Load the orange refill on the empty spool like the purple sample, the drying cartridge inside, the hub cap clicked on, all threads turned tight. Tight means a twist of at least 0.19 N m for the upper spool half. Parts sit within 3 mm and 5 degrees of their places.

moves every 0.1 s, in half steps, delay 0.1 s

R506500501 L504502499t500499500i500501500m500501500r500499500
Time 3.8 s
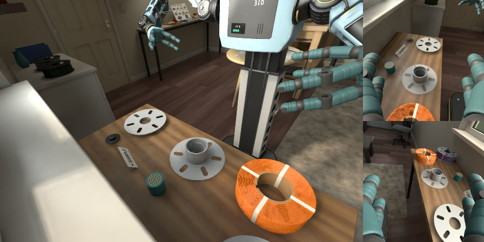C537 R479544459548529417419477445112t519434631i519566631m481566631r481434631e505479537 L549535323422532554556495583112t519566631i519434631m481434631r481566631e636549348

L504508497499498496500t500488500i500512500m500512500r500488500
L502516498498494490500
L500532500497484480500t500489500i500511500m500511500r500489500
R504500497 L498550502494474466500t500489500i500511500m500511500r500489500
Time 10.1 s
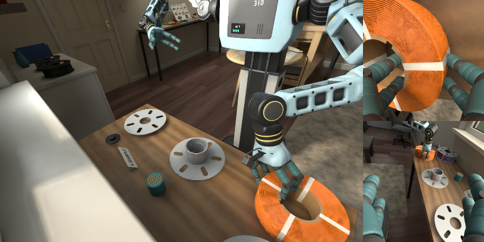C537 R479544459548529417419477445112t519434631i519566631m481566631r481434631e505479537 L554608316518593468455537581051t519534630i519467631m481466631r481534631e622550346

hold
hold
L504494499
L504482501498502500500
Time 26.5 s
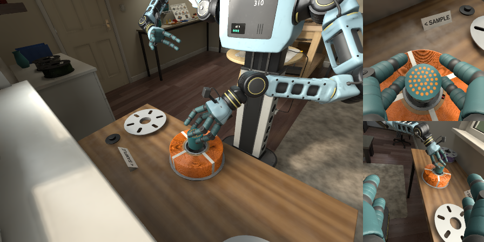C537 R479544459548529417419477445112t519434631i519566631m481566631r481434631e505479537 L502588353421559487483500599040t518528631i519472631m481469631r481531631e626565357

L504528497m500524494r500476494
L504524497
L504524499m500525493r500476493
L504526499r500475493
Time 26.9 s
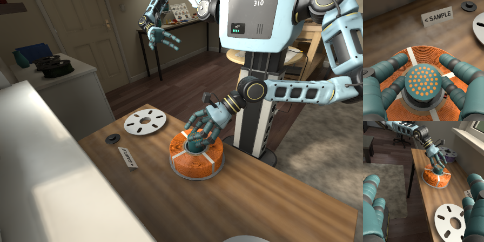C537 R479544459548529417419477445112t519434631i519566631m481566631r481434631e505479537 L501592353421559487483500599040t518528631i519472631m481469631r481531631e626566357

L504528499m500526493
L504530499r500474493
L506534499
L504530497m500527492r500474492
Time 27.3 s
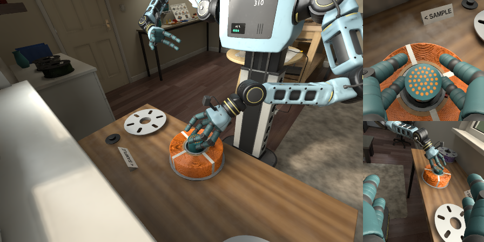C537 R479544459548529417419477445112t519434631i519566631m481566631r481434631e505479537 L502594354420559487483500599040t518528631i519472631m481469631r481531631e626566358

L504526497r500473492
Lm500528492
Lr500473492
Lm500529491
Lr500472491
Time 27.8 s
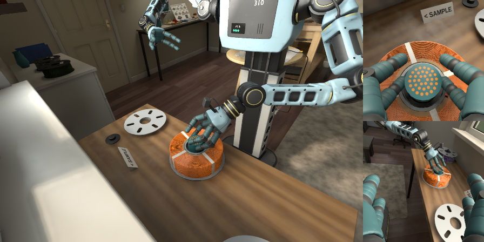C537 R479544459548529417419477445112t519434631i519566631m481566631r481434631e504479537 L502595354420559487483500599040t518528631i519472631m481469631r481531631e626567358

Lt500507500i500493500m500524493r500478493
L503512495t500513500i500487500m500517496r500485496
L503508495m500515496r500487496
L504504497m500513497r500488497
L504500497m500511498r500490498
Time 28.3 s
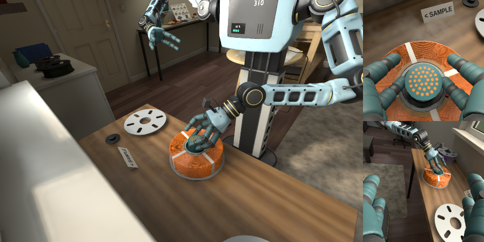C537 R479544459548529417419477445112t519434631i519566631m481566631r481434631e505479537 L501595354421559487483500599064t518540631i519460631m481469631r481532631e626567358

L504498497m500509498r500491498
L506496497m500507499r500493499
L506488499m500505499r500494499
L504480497m500504499r500495499
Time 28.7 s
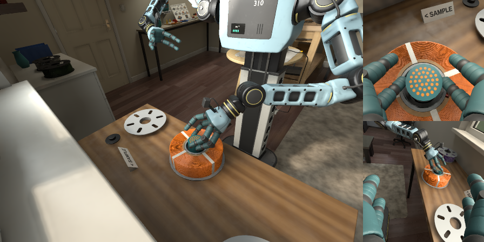C537 R479544459548529417419477445112t519434631i519566631m481566631r481434631e505479537 L501595353421560487483500599066t518541631i519459631m481469631r481533631e626566358

L503462493494506501500m500502500r500497500
L502454487487510498500m500500499r500498500
L503464469479518496500m500495500r500503500
L502482453473522495500m500491500r500508500
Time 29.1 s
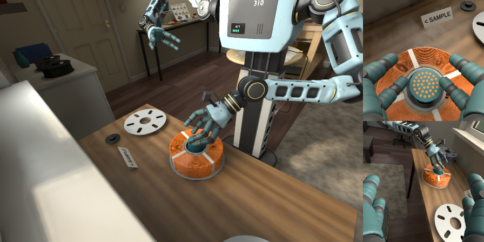C537 R479544459548529417419477445112t519434631i519566631m481566631r481434631e505479537 L501588351421559487489507599066t518541631i519459631m481468630r481532630e626563355

L503496449473520497500m500491501r500509501
L505504457479516497500
L505512473486510498500m500496500r500504500
L506522485m500498500
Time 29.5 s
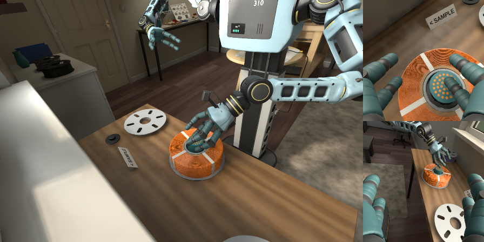C537 R479544459548529417419477445112t519434631i519566631m481566631r481434631e505479537 L501588345420559487497518598066t518541631i519459631m481460631r481540631e626559352

L503530495
L504534497r500501500
L504536499
L504544497
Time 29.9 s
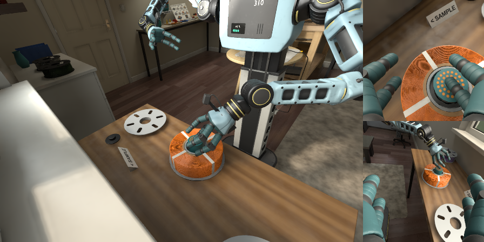C537 R479544459548529417419477445112t519434631i519566631m481566631r481434631e505479537 L501591345420558487498519598066t518541631i519459631m481460631r481538630e626560352

L503550495r500504501
L503550495
L505550495r500506501
L506548497r500508501
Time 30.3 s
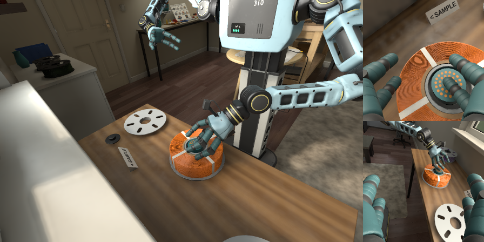C537 R479544459548529417419477445112t519434631i519566631m481566631r481434631e504479537 L501595345420558487497518598066t518541631i519459631m481460631r481537631e626561353

L506540497r500508501
L506532497497502496500r500508501
Lr500509501
Lr500510501
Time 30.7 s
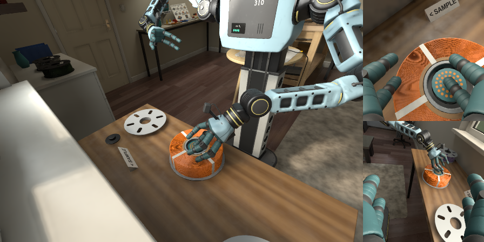C537 R479544459548529417419477445112t519434631i519566631m481566631r481434631e504479537 L502596345420558488498518598066t518541631i519459631m481460631r481537631e626561354

L503518495r500511501
L503512495
L501510496r500512501
L502510498r500512500
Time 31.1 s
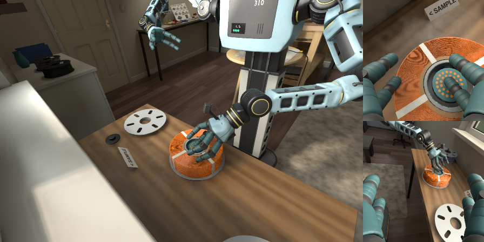C537 R479544459548529417419477445112t519434631i519566631m481566631r481434631e504479537 L502596345420559488498518598066t518541631i519459631m481460631r481539631e626561353

Lr500512500
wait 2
R501500496
R498506486500504502500 Lr500512499
R489516469501510504500
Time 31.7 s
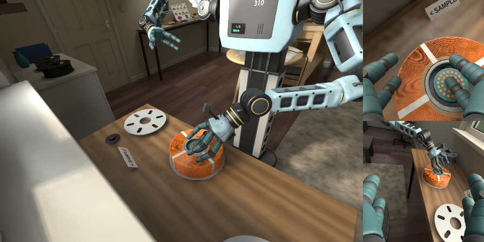C537 R479544459548529417419477445112t519434631i519566631m481566631r481434631e504479537 L502596344420559487498519598066t518541631i519459631m481460631r481540631e626561353

R477528447501518504500
R465540425501526506500
R453548405503536506500
R443554390503548508500e446580507
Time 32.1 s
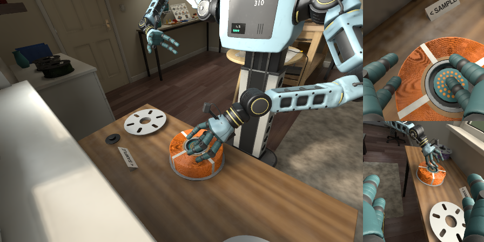C537 R475548451540531413415476453112t519434631i519566631m481566631r481434631e499484537 L501596344420559487498519598066t518541631i519459631m481460631r481541631e625561353

R433556382505558505500
R424558379506566501500
R421556384508574497500
R419556394508580490500
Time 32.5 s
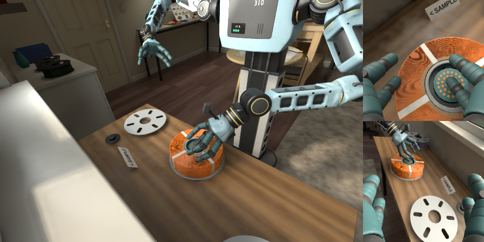C537 R462558431509534406405475482112t519434631i519566631m481566631r481434631e490499537 L501596345420559487498519598066t518541631i519459631m481460631r481541631e626561353

R422554414512586486500
R426554438517586479500
R437556464520584474500
R449556486523580470500
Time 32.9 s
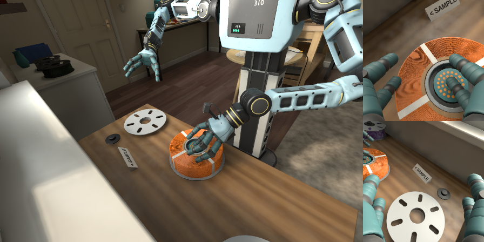C537 R451565421475539411403482519112t519434631i519566631m481566631r481434631e486520536 L501596344420559487498519598066t518541631i519459631m481460631r481541631e626561353

R463554506523576468500e502590486
R477550522523570468500e506570487
R491548532523562470500e511556492
R500542535522552472500e511540496
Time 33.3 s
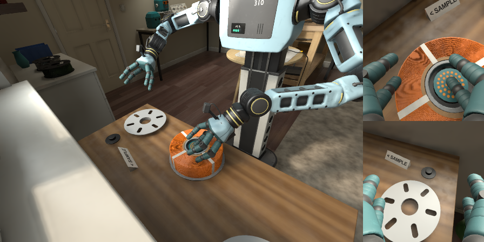C537 R444574424451557434417494556112t519434631i519566631m481566631r481434631e486538532 L501596344420559487498519598066t518541631i519459631m481460631r481542631e626561353

R505536532518540477500e511522502
R506528523513528483500e510506508 Lr500510499
R506520513510518490500
hold
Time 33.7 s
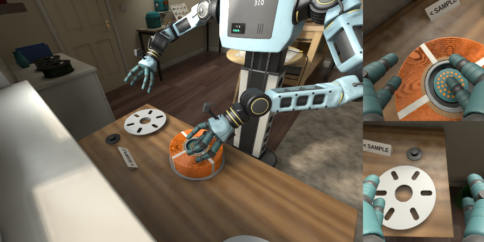C537 R444578429447567448428497569112t519434631i519566631m481566631r481434631e487545529 L501596344420559487498519598066t518541631i519459631m481460631r481542631e625561353

Lr500509500
hold
hold
hold
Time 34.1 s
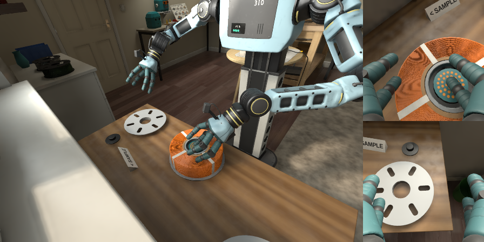C537 R444578430447568450429497571112t519434631i519566631m481566631r481434631e487545529 L501596345420559487498519598066t518541631i519459631m481460631r481541631e625561353

hold
hold
R505506493 Lr500509500
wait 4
R496516489t500512500i500488500m500488500r500512500 L504498499
R489532482 L510482498
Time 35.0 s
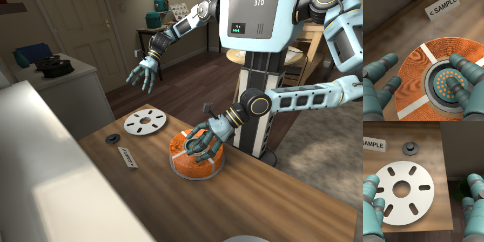C537 R445579430447568450429497571112t519434631i519566631m481566631r481434631e487546529 L501596345420559487498519598066t518541631i519459631m481460631r481541631e626561353

R473562472t500511500i500489500m500489500r500511500 L534456496504506499500r500508500
R461588460t500501500i500497500m500497500r500503500 L563432491508514499500r500499500e531464478
R454604455t500513501i500481501m500481501r500519501 L604428488516524497500r500494500
R455606453t500503500i500496500m500496500r500504500 L635432483519532495500r500493500
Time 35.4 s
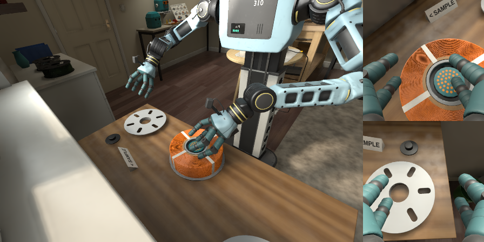C537 R440587426447568450430497571092t519446632i519554632m481554632r481446632e489554523 L506589344420560491502517599066t518541631i519459631m481460631r481548631e633555350

R467586463t500514500i500478500m500478500r500521500 L657440481523536494500r500494500
R481560473t500497499i500505499m500505499r500495499 L665446482523538494500
R493534485t500496499r500494499 L653452484524534496500r500498500
L632458489520528499500
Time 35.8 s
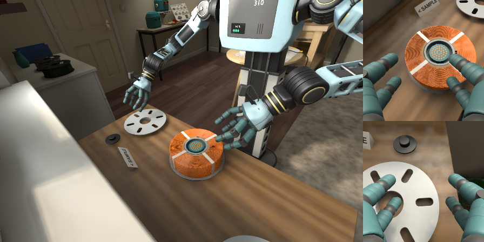C537 R434600420447568450430497571071t519454632i519542632m481542632r481458632e490561517 L529580342423563511519506598066t518541631i519459631m481460631r481542631e652538349

R502508498i500506499m500506499 L596470492514520500500
L564482495
hold
L522498498
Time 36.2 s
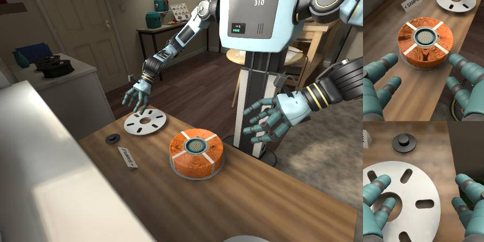C537 R434601420447568450430497571085t519449631i519550631m481550631r481450631e490561516 L543575341425562523529500596066t518541631i519459631m481459631r481541631e659529351

hold
hold
hold
hold
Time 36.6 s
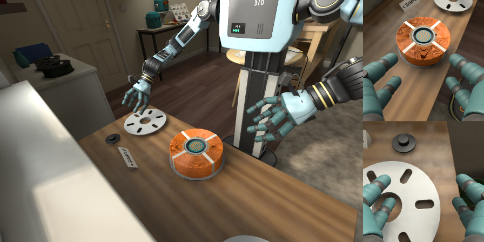C537 R434601420447568450430497571085t519449631i519551631m481551631r481450631e490561516 L544574341425562523529500596066t518541631i519459631m481459631r481541631e660528351

hold
hold
hold
R506504497 L510504500
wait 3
R506512497
R506522497502500500500
R508540497
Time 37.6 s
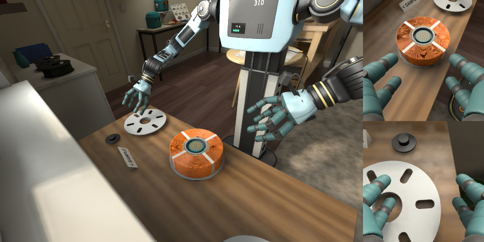C537 R434602420446568450430497571085t519449631i519551631m481551631r481450631e491561516 L544574341425562523529500596066t518541631i519459631m481459631r481541631e660528351

R508552499
R508550499
R506538499
R506526499
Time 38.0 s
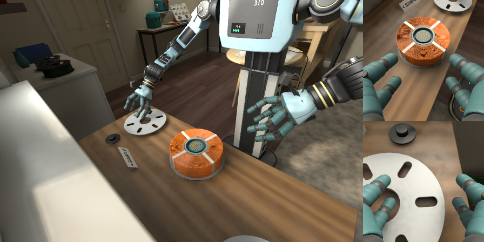C537 R434609420447569451430496571085t519449631i519551631m481551631r481450631e493564515 L544574341425562523529500596066t518541631i519459631m481459631r481541631e660528351

R506520501t500506500i500495500m500495500r500505500e494488515
R504514499t500512500i500489500m500489500r500511500
Rt500512500i500489500m500489500r500511500
Rt500501500i500499500m500499500r500501500
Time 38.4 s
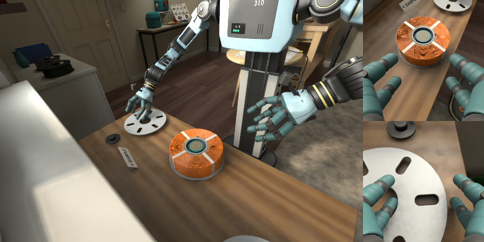C537 R434611420446569451430496571067t519459631i519543631m481543631r481457631e493564515 L544574341425562523529500596066t518541631i519459631m481459631r481541631e660528351

Rt500502500i500494500m500494500r500506500
Rt500508499i500486499m500484499r500516499
Rt500517498i500474496m500473496r500527496
Rm500474496r500526496
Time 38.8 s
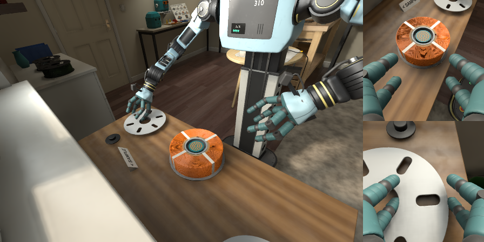C537 R434611420447569451430496571047t519467630i519530631m481541631r481459631e493564515 L544574341425562523529500596066t518541631i519459631m481459631r481541631e660528351

Rt500496501i500507501m500495500r500505500
Ri500515502m500495500
Rm500494499r500506499
R506500497m500492499r500508499
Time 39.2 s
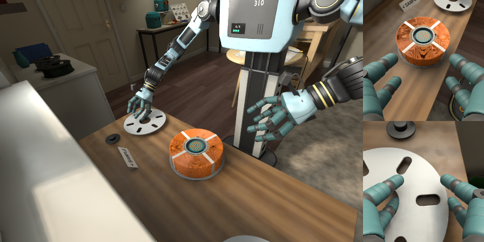C537 R434611420447569451430496571055t519464631i519535631m481542631r481458631e493564515 L544574341425562523529500596066t518541631i519459631m481459631r481541631e660528351

R506484497m500491499r500509499
R507464493500496500500m500490500r500510500
R518430477500490500500m500489500
R536406451500482500500m500488500r500511500
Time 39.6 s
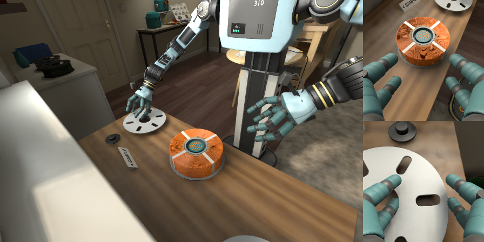C537 R434607419447568450429496570057t519463631i519537631m481542631r481458631e491563515 L544574341425562523529500596066t518541631i519459631m481459631r481541631e660528351

R563412420502474500500r500512499
R585434394502470498500m500487500r500513499e479494459
R601458377502466498500m500486499r500514499e486508442
R607472368500466498500r500515499e492512432
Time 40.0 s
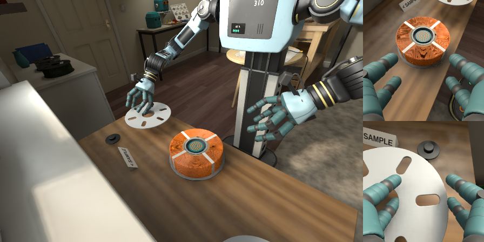C537 R447594402456569443418496558057t519463631i519537631m481541631r481458631e488563507 L544574341425562523529500596066t518541631i519459631m481459631r481541631e660528351

R611478365500466500500m500485499r500516499e497514425
R613480365500466500500m500484499r500517499
R613482367500466500500m500483499r500518498
R613482367500466498500m500482498r500518498
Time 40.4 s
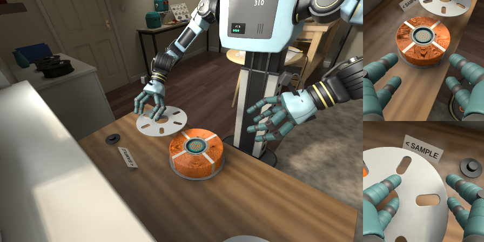C537 R462591384465569437410496544057t519463631i519537631m481541631r481459631e489566490 L544574341425562523529500596066t518541631i519459631m481459631r481541631e660528351

R615482367498466498500r500519498e510498415
R613486369498468498500m500481498r500520498e512492417
R605502378498470498500m500480498r500521497
R591520395500476500500r500522497
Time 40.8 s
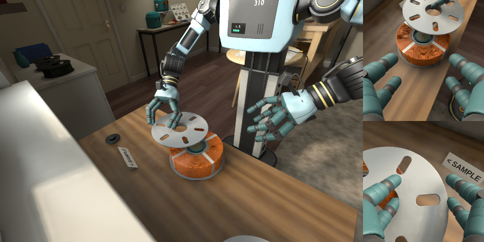C537 R479589364477569431404496528057t519463631i519537631m481541631r481459631e493566473 L544574341425562523529500596066t518541631i519459631m481459631r481541631e660528351

R565534428500484500500m500479497 L508504501
R540536459m500478497r500523497
R517530483m500477497
R507518495498498498500r500524496
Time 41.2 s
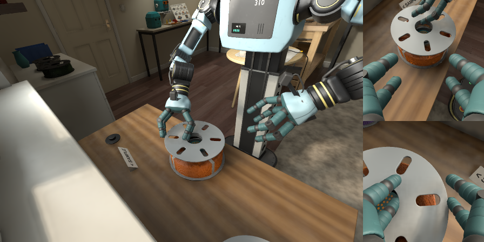C537 R487593355482569430402496521057t519463631i519537631m481541631r481459631e497567465 L544574341425562523529499596066t518541631i519459631m481459631r481541631e660528351

Rm500476496r500525496
Rm500475496r500526496
hold
Rm500474496r500527495
Rm500473495r500528495
